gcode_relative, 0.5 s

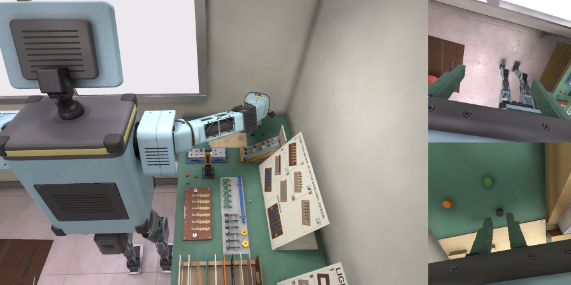R 413 -649 47, 0 0 -100, -100 1 0, 24. L 418 261 475, 0 0 -100, 0 -100 0, 110. Base. Camera -574 -401 1146, 63 -2 -77, -3 -100 0

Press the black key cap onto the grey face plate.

T1 G91 G1 X0.0 Y-0.2 Z-12.1 A0.1 B-0.4 C0.0 S23.8
